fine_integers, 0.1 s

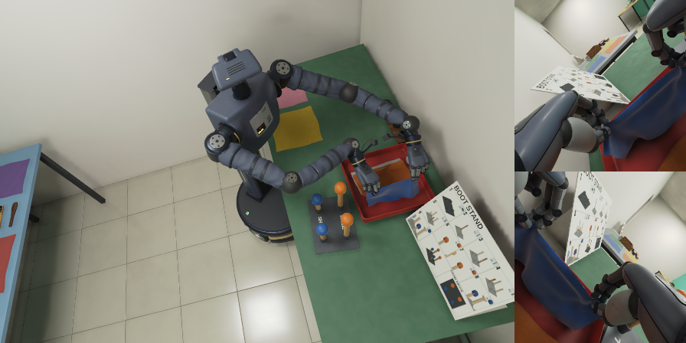R 639 37 117, 27 -21 -94, 86 -40 33, 0, tips 16 41 123, 23 54 125, 6 51 125, -10 43 56, -22 41 51. L 752 176 131, 27 -21 -94, -57 75 -33, 0, tips 20 -42 123, 24 -61 124, 8 -48 126, -10 -42 56, -22 -42 51. Base. Camera 869 -632 1489, -45 30 -84, 78 58 -21
63910,3729,11732,23769,14943,1608,0,1597,4067,12295,2325,5397,12483,636,5149,12501,-1004,4278,5566,-2173,4140,5108,75162,17644,13057,-9545,27603,-4312,0,1967,-4233,12296,2353,-6068,12442,785,-4793,12567,-1038,-4244,5598,-2194,-4185,5095,0,0,0

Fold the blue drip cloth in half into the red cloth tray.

62126,5235,10905,23917,14936,1524,0,1643,5308,11824,2179,4705,12212,556,4377,12100,-1022,4302,5521,-2133,4139,5118,73540,19045,12323,-9478,27784,-4141,0,1657,-5488,11791,2295,-5743,12345,550,-3852,12029,-1060,-4273,5591,-2146,-4168,5124,2,0,-7
